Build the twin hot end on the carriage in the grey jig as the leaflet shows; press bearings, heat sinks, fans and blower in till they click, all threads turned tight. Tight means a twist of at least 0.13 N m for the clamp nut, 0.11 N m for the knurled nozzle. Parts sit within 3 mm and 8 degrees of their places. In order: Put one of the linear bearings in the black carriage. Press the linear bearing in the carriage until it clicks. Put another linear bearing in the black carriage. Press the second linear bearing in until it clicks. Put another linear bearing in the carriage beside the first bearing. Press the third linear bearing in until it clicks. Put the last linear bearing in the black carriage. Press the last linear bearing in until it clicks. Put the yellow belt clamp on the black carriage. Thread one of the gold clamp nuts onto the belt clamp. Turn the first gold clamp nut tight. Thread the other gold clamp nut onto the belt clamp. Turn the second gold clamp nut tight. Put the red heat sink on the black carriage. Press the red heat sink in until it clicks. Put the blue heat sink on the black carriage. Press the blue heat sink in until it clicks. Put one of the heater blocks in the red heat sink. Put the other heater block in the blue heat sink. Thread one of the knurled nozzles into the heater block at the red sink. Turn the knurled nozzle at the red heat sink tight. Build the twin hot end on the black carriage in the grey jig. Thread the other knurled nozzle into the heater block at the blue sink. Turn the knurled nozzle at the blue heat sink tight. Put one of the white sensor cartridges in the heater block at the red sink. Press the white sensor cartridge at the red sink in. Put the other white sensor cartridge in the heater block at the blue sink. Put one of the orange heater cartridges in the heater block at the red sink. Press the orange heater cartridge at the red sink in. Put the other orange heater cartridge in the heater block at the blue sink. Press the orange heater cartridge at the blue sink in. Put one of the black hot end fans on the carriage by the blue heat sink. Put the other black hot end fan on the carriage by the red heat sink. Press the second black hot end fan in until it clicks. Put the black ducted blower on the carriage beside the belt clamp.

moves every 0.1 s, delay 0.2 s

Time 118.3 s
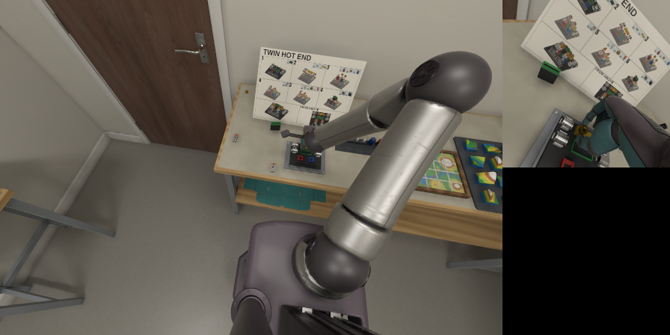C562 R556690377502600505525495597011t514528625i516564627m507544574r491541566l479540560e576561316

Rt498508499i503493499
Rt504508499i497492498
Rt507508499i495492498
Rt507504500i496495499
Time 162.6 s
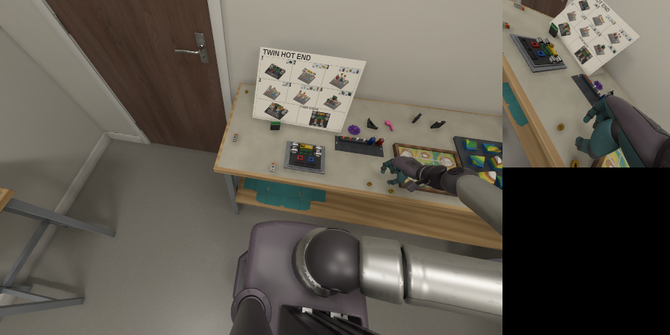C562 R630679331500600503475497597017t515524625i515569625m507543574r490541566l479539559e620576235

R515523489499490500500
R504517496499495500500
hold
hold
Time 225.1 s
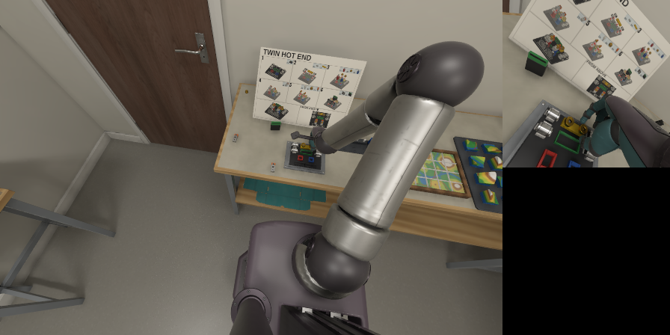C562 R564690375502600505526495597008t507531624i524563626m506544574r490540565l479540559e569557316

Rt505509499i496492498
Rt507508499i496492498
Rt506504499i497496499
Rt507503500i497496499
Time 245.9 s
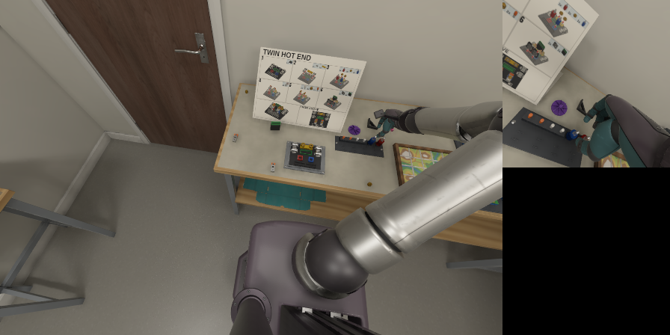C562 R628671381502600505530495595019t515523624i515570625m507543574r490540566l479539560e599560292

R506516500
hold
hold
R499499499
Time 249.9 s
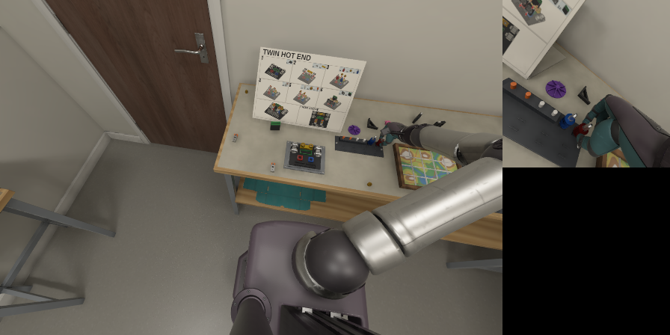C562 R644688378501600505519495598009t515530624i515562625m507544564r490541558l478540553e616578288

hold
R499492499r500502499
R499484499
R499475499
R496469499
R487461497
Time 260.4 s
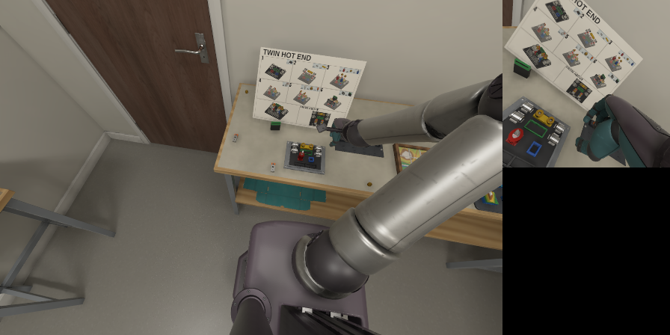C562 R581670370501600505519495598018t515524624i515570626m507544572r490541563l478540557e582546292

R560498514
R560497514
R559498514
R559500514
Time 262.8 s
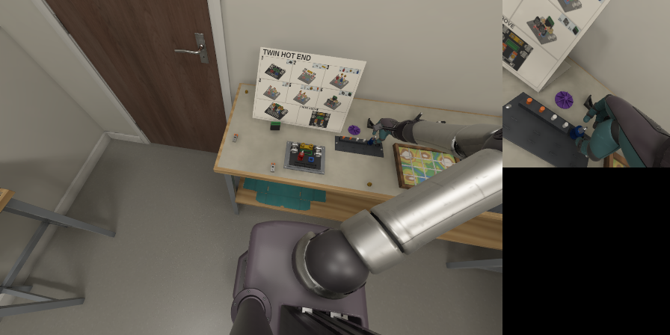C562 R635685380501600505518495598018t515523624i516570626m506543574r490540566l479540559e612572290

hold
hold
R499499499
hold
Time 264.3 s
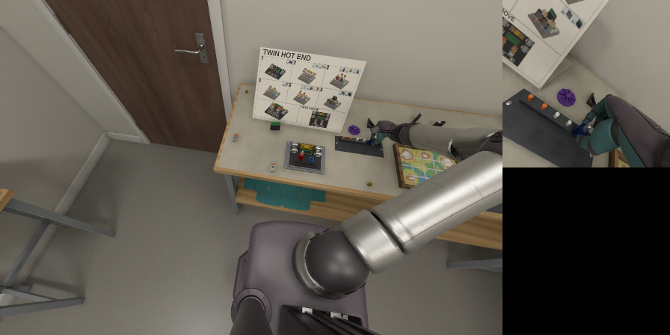C562 R635688380501600505518495598009t515529625i516563627m506543574r490540566l479540559e613575290

Ri503483494m500500497r500500497
Rm500500497r500500497l501501498
Rm500500497l501501498
Rm500500497r500500497l501501498
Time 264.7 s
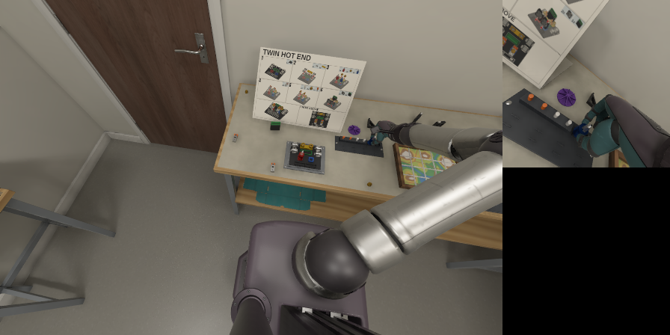C562 R635688380501600505518495598008t515530624i517561625m507544571r490540563l479540556e613575290

Rm500500497l500500498
Rm500500497r500501497l500500498
R499495499
R499489499m500500497r500501498l500501498
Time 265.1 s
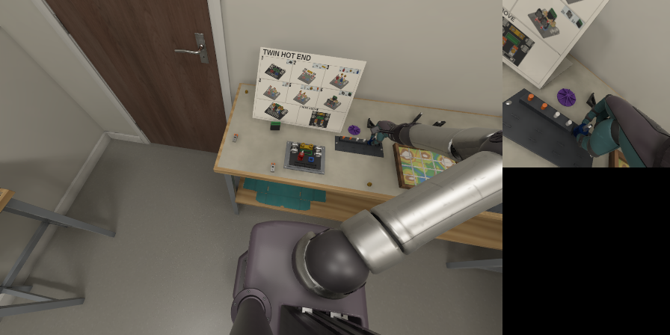C562 R635688380501600505518495598008t515530624i516561625m507544567r490540559l479541553e613575290

R498481499
R496475498
R487472495m500501499r500501499
R471474490
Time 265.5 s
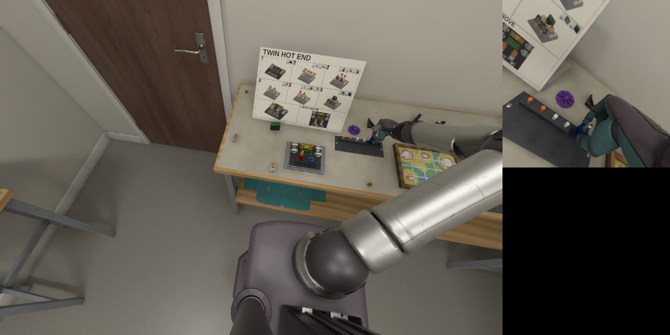C562 R635684380501600505518495598008t515530624i516561625m507544564r490541557l478541551e612573290

R457479485
R447486482r499501499
R443492480
R441495480
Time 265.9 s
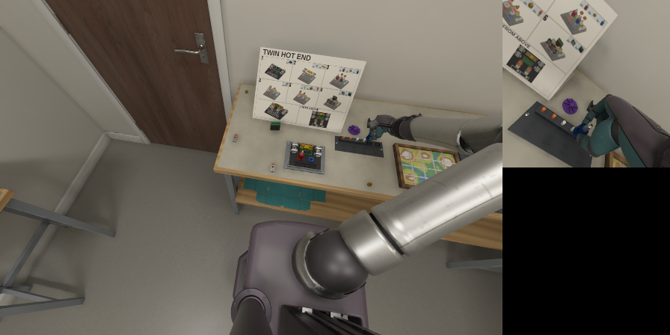C562 R624675377501600506518494598008t515530624i516561625m507545563r490542556l478542551e607563287

R441496480
R441496480500500501500
R442497480
R442497479e482486501
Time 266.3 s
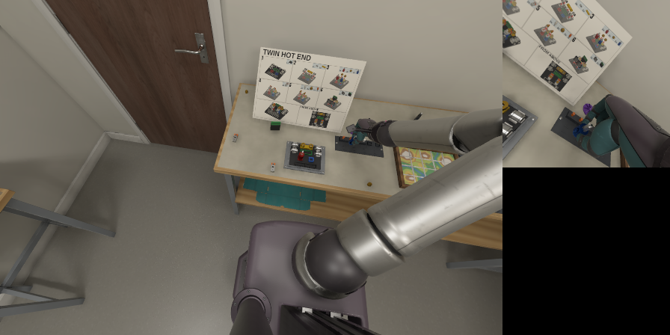C562 R603676374501600506518494598008t515530624i516561625m507545563r490543556l478542551e597556289

R442498479e482488504
R442499479e482490507
R445505481500499501500e485496513
R451513483e493505519
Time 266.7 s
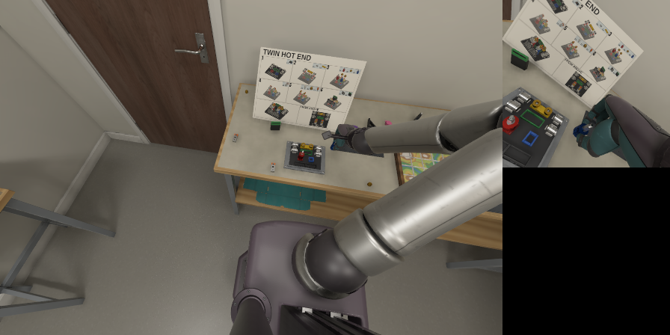C562 R580675366500600506518494598008t515530624i516561625m507545563r490543556l478542551e590551289

R463520487
R479523492
R491520496
hold
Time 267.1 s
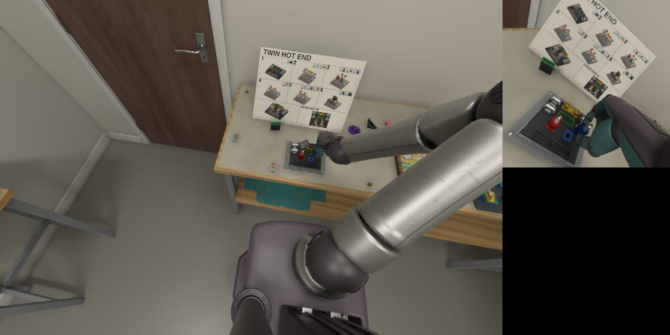C562 R564680361499600506518494598008t515530624i516561625m507545563r490543556l478542551e587552295

hold
hold
hold
R501500499
R501501500500501499500
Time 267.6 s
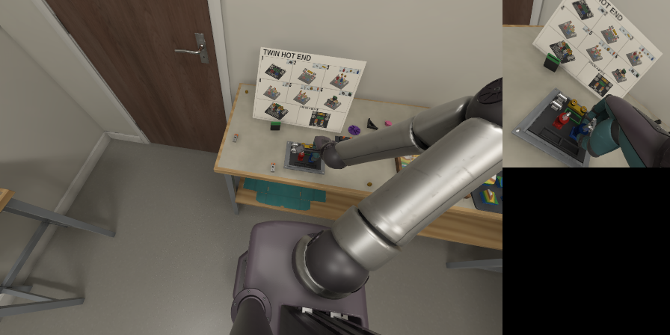C562 R562684360499600506518495598008t515530624i516561625m507545563r490543556l478542551e590556300

R501502500
R500503500
R501504500
R500504499
R500504499
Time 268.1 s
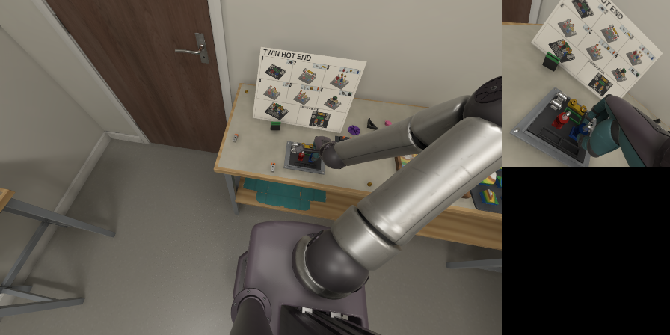C562 R563685360500600506518495598008t515530624i516561625m507545563r490543556l478542551e590557301

R500504499
R500504499
hold
hold
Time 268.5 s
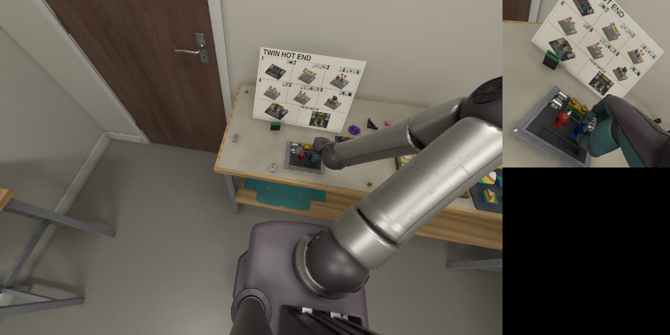C562 R563687360500600506518494598008t515530624i516561625m507545563r490543556l478542551e591559302

hold
Rt501509498i501491498
Rt501500500i500499500
Rt500498500i500502500
Rt500496500i500504500
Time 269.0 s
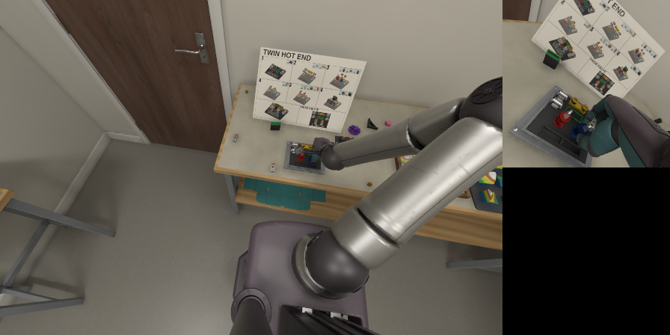C562 R563687360500600506518494598008t515530624i516562626m507545563r490543556l478542551e591559302

hold
hold
Ri500502500m500499504r500498502l500499502
Rm500500506r500498506l500499503
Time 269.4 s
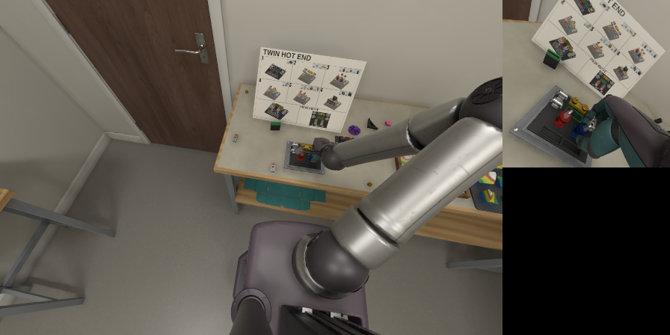C562 R563687360500600505518495598013t515527624i516565626m507545563r490543556l478542551e591559302

Rm500500506r500500505l501497504
Rm500501504r500500503l501499505
R500498499i499500499m500500502r500500502l500500503
R500495499m500500502r500500502l500500503
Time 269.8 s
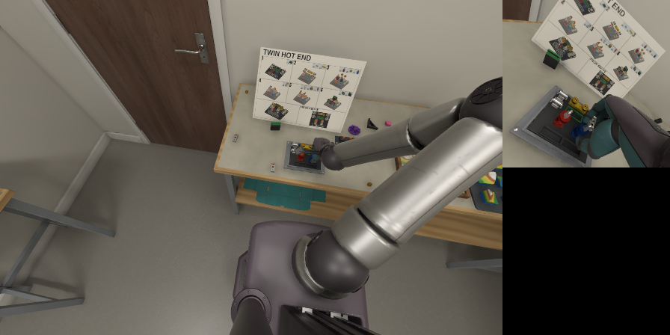C562 R563687360500600506518495598015t515526624i516568626m507544568r490541560l478540554e591559302

R499492499500500499500m500500502r500500502
R499490499r500500502
R499492499m499500502r500500502l501500502
Rr500500502
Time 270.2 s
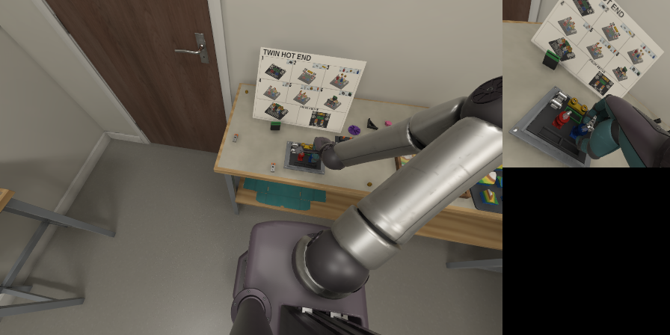C562 R563686360500600506518494598015t515526624i515567625m507544571r490541563l478539558e590558301

R500498499
Rm500500501r500499501
hold
Rm500499501
Rt500511500i501490500m500499501
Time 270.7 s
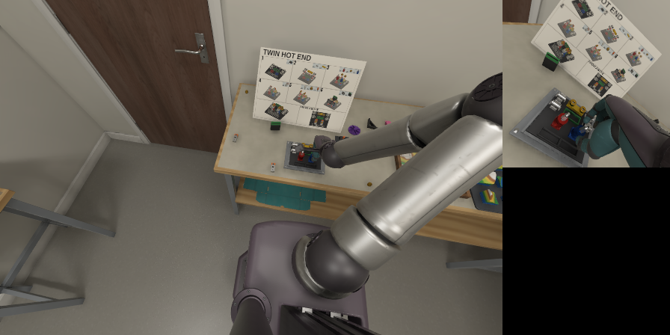C562 R563684360501600505518494598015t515526624i515568625m506544573r490540566l479539560e588556301

hold
Rt500505500i501494500
Rt500504499i500497499m500500499r500500499l500500499
Rt500505498i500496498m500500497r500500497l500500497
hold
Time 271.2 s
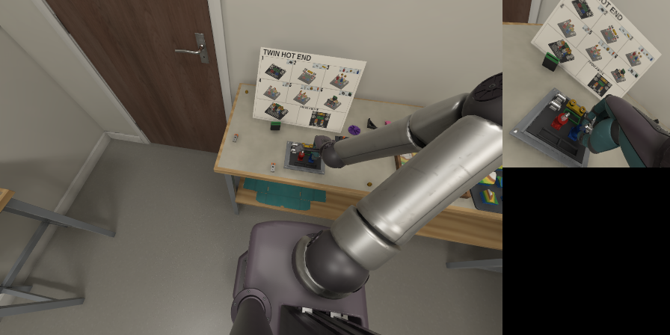C562 R563684360501600505518494598003t515534625i516560625m506543574r490540566l479539560e588556300

Rt501506498i501495499m500500497r500500497
Rm500500497r500500497l501501498
Rt501505499i501496499m500500497l501501498
Rt500506498i500495498m500500497r500500497l501501498
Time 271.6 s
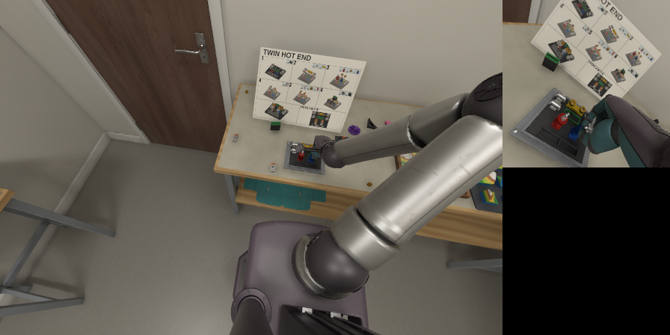C562 R563684360501600505518494598000t515537623i516557624m506543571r490540563l479539557e588556300

Rt500507498i501493498m500500497r500501497l500500498
Rt500508498m500500497l500500498
R500501499i501493498m500500497r500501498l500500498
R500504498m500500497r500501498l500501498
R500507498t501509497i501492497m500501498l500501498
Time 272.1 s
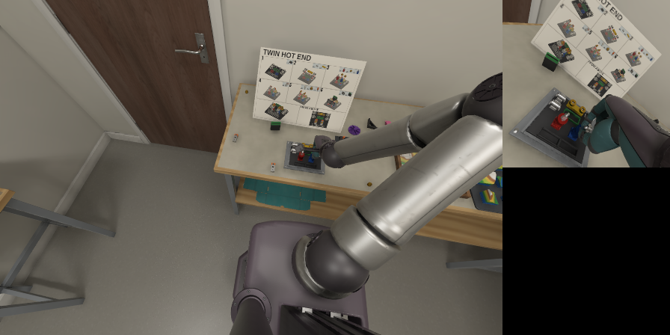C562 R563684360501600505518494598000t515538623i516556624m506544567r490541559l479540554e588556300

R500509498m500501498
R500512497r500501499l500501499
R500514497
R500514497
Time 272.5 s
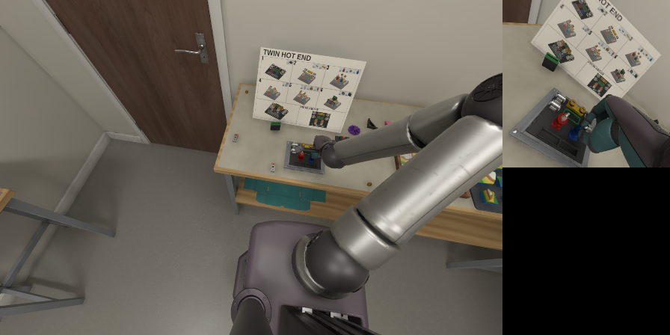C562 R563684361501600506518494598000t515538623i516556624m506545564r490542557l478541552e589556301

R499515497
hold
hold
R500506498t501507498i501494498
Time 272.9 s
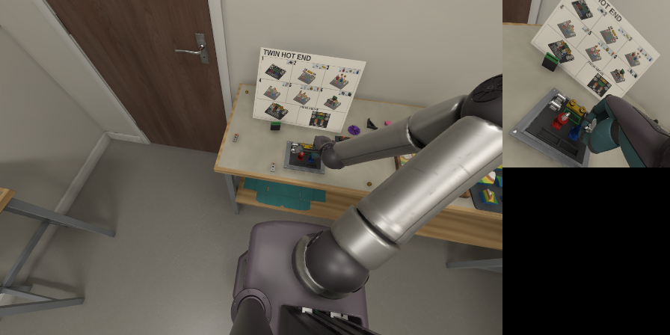C562 R565682362502600507518493598000t515538623i516556624m506545563r490542556l478542551e591555302

R500498499t500502500i500498500e497495496
R500487499t500499500i500501500e490485490
R497476499t500496500i500503500e481476485
R482470496499500500500t500495500i500505500e470471487
R465474492t500481500i499518501m500499505r500500503l501498502
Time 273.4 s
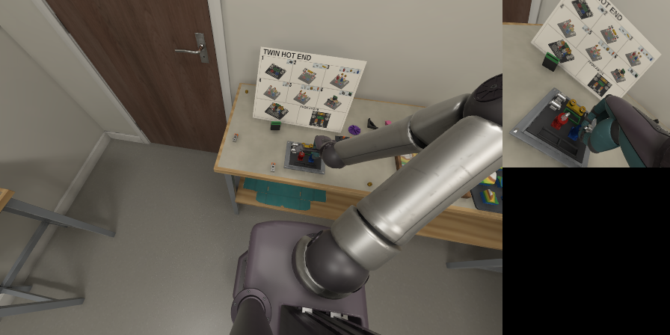C562 R563683360501600505518494598000t515537624i516557624m506545563r490542556l478542551e588555300

R449488489498499500500t500481501i499519501m500499504r500499504l500499502
R442502489498498500500t500484501i499515501m500499508r500498507l501498505
R439512488498498501500m500500506l500499503
R440517488498498501500i500503500m500500506r500500504
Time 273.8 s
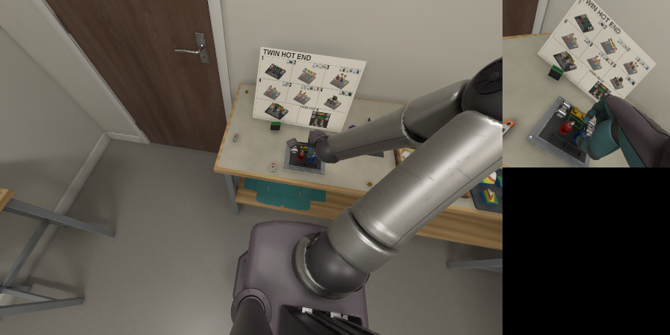C562 R555675359501600505518495598014t515527624i516567625m506544565r490542558l478541552e576546297

R444522488498498500500r500500502l501499503e480524543
R451527489498498500500m500500502r500500502
R467530492
R482528495r500500501l500500502
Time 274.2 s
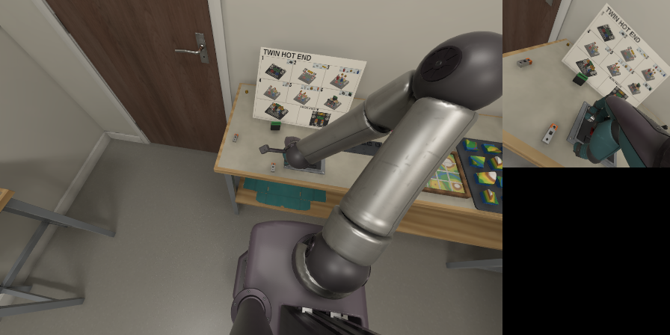C562 R531680355500600502516498599031t515515625i515578625m506544573r490541564l478539556e567551310

R494519498r500500501
hold
hold
hold
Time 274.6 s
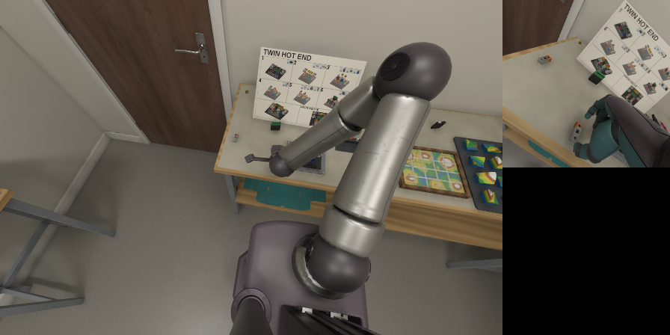C562 R523689353500600500515499599031t515515625i515579625m506544574r490540565l479539559e564562322

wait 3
R501499499
hold
hold
R501506499499499500500
R501513499
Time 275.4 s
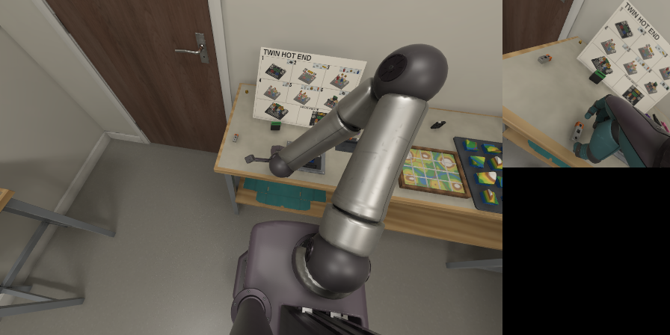C562 R522690353500600501515499599031t515515625i515579625m506544574r490540566l479539560e564562323

R501516499
R501514499
R501508499
hold
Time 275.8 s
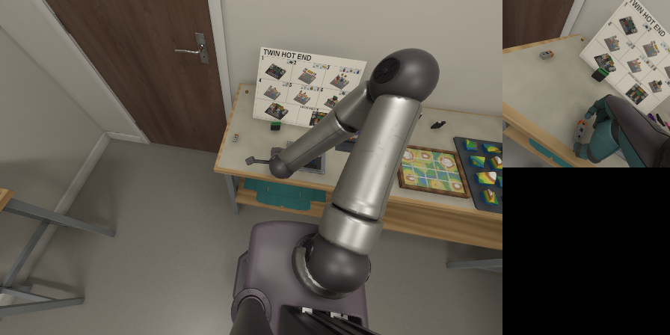C562 R523695353500600500514500599031t515515625i515579625m506544574r490540566l479539560e565566325

hold
R500500499
hold
Rt500506500i500495500
hold
Ri500495500
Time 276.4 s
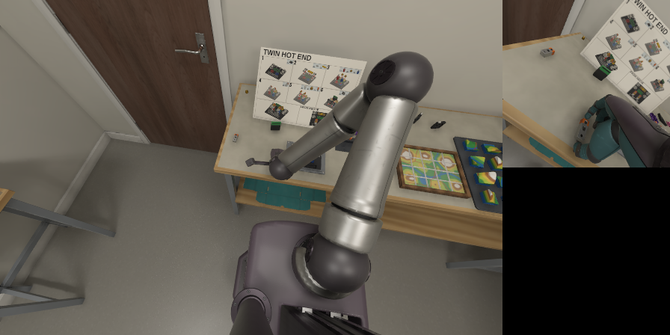C562 R523696353500600500514500599031t515515625i515579625m506544574r490540566l479539560e565568327

Rt500505500i500496500
Rt500505500i500496500
Rt500501500i500496500
Rt501507498i501493499r500500499l500500499
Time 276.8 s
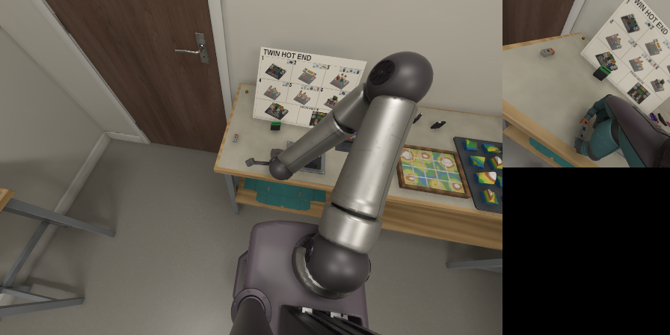C562 R523696353500600500514500599022t515521625i515573625m506544574r490540566l479539560e565568327

Rt501515496i501485497m500500497r500500497l500500498
Rt502523494i502480495l501500497
Rt502521494m500500497r500500497
Rt502522494i503478494m500500497r500500497l501501497
Rm500500497
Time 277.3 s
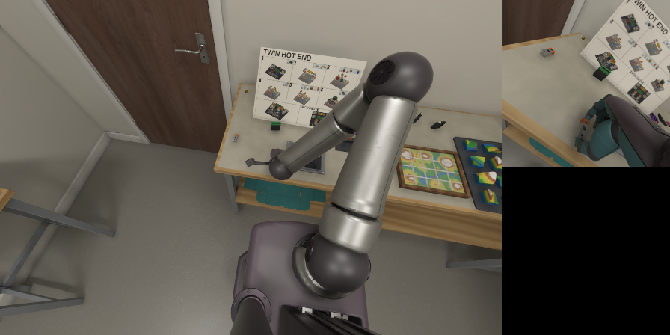C562 R523696353500600500514500599020t515523624i515572625m506544572r490540564l479539558e565568327

Rm500500497r500500497l500500498
Rm500500497r500500497l500500498
R501497499
R504488500m500500497r500501497l500501498
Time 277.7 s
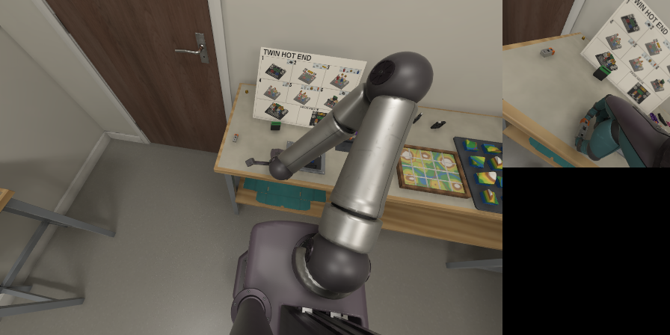C562 R523696353500600500514500599019t515524624i515572625m507544568r491540560l479539555e565568327

R510476502500501500500
R522465506e509462465
R534459510500502500500t501521495m500501498r499501499l500501499e512456454
R544458513
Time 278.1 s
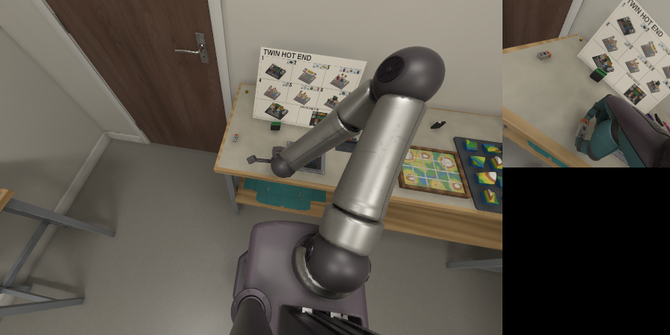C562 R525691353500600500514500599019t515524624i515572625m507544565r491541557l479540552e565564324

R549460515500502500500
R551467516t501521494r500501499l500501499
R549475516500502499500
R536493511
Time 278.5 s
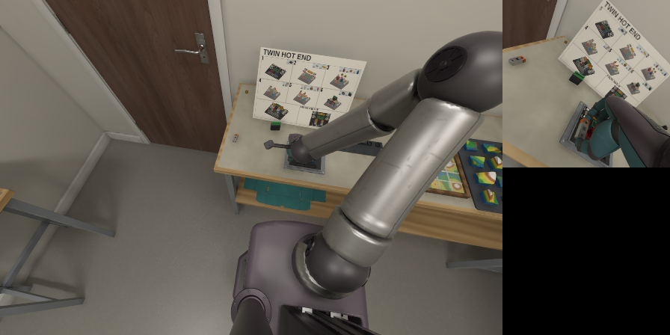C562 R540677359500600500516500599020t515523624i515572625m507545563r490542557l478541552e569549307

R521509506
R508513501
R503508500
hold
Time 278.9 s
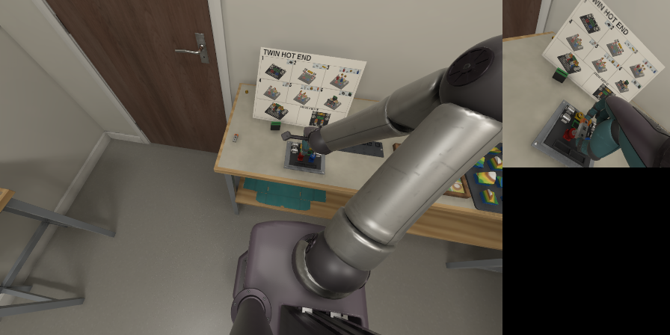C562 R551674363501600499518500598020t514524624i515572625m507545563r490543556l478542551e571545300

hold
hold
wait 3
R500500498500501501500
R499500498500502501500e506503500
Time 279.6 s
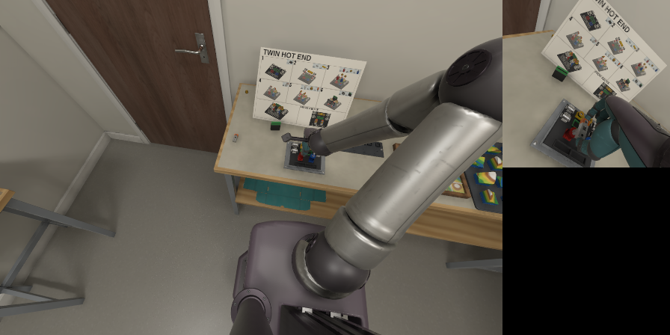C562 R552677363501600500518500598020t514524624i515572625m507545563r490543556l478542551e573547301

R500502498e507505501
R500504499e506506503
R501505499e504506505
R500505500e504505505
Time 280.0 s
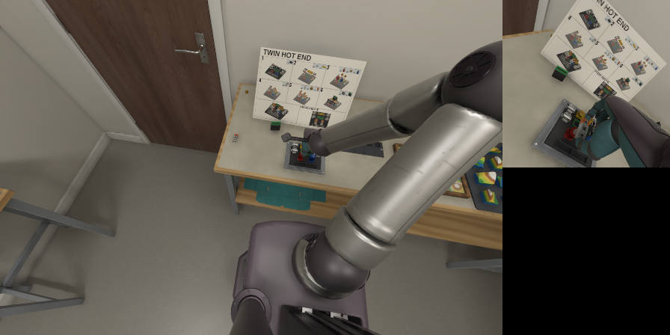C562 R552677362500600499520500598020t514524624i515572625m507545563r490543556l478542551e574547301

R500505499e504505505
R500505499e504506505
R500505499e504505504
R500505499e504505504
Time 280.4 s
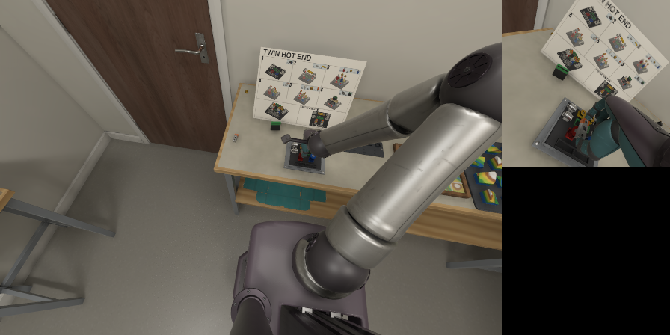C562 R552679362500600499520501598020t514524624i515572625m507545563r490543556l478542551e576549303

R500505499e504506505
R500505499e504505505
R500505499e504506505
R500505499e504505504
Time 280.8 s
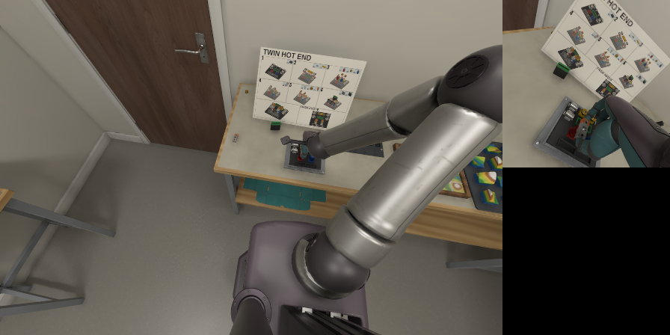C562 R552681362500600499520501598020t514524624i515572625m507545563r490543556l478542551e577551305

Re503504503
hold
hold
hold
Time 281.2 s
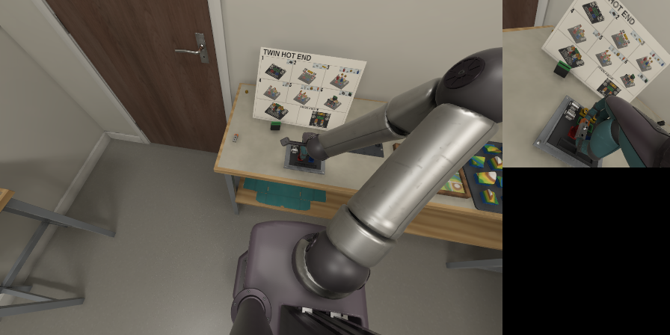C562 R552683362500600499520500598020t514524624i515572625m507545563r490543556l478542551e578553306

hold
Rt501516496i502483496
Rt501505499i501494499
Rt500499500i500501500
Rt500497500i500503500
Rt500495500i500505500
Rt500492500i500507500m500499505r500500503l500498504
Rt501494500i501505500m500500506r500499504l500499503
Ri501502500m500500507r500498507l501498506
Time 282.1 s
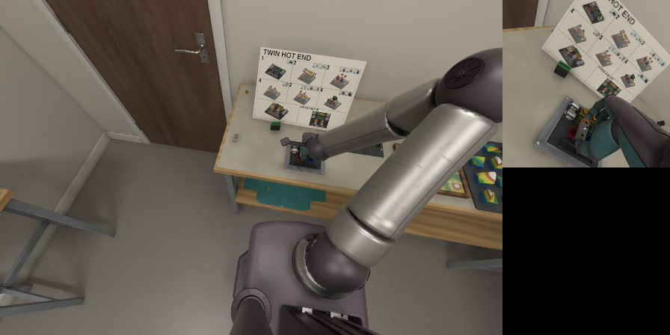C562 R552683362500600499520500598025t514520624i514575625m507545563r490543556l478542551e578553306

Rm500500506r500499504
Ri500499500m500499505r500500504l500500503
R501498499r500500502l500500502
R500488499r500500502l500500502
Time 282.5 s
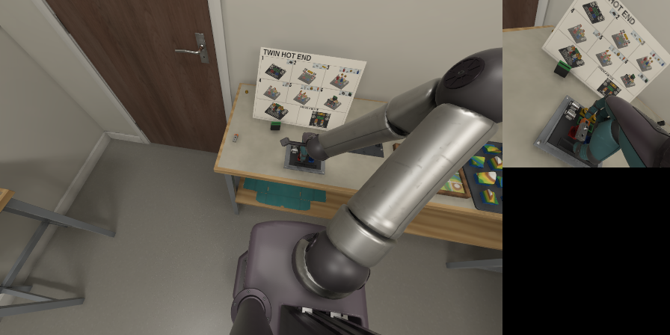C562 R552683362500600499520500598032t515515624i515579625m507544571r490541562l479539556e579553306

R497478500r500500502
R483472506r500500502
R467475513500501500500r500499501
R452485519
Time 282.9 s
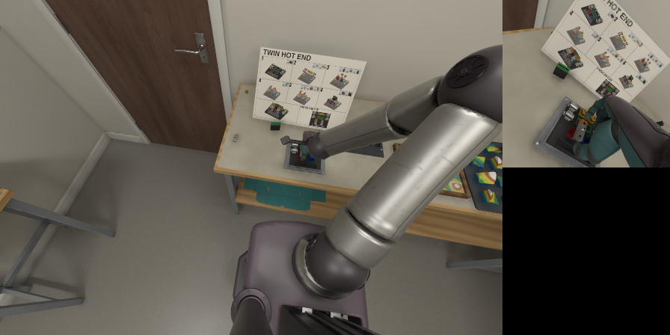C562 R551680362500600499520500598032t515514624i515579625m507543574r490541565l478539559e576550303

R445496522
R442504522500501500500e471513529
R442507522
R441507522501501501500
